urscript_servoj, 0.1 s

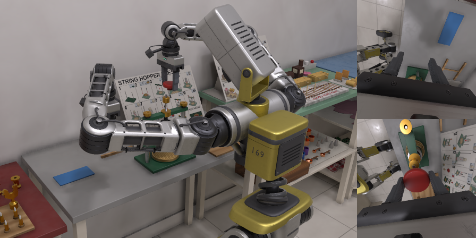R joints 127 5 -101 73 -53 95 -22, 424 22 322, 0 -1 -100, 100 -5 0, 56. L joints 112 70 -92 109 103 -105 -53, 384 332 231, 0 0 -100, 100 -6 0, 59. Torso joints 324. Base. Camera -699 970 854, 68 -60 -42, -65 -76 3
servoj([2.2157, 0.0913, -1.7637, 1.2666, -0.9226, 1.6615, -0.3790]) # right
rq_move(125) # right
servoj([1.9511, 1.2288, -1.6079, 1.9051, 1.7997, -1.8315, -0.9255]) # left
rq_move(119) # left
set_torso([0.324])
set_base([0.000, 0.000, 0.0000])

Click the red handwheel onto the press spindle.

servoj([2.2136, 0.0792, -1.7629, 1.2567, -0.9230, 1.6607, -0.3760]) # right
rq_move(149) # right
set_base([0.000, 0.000, 0.0001])
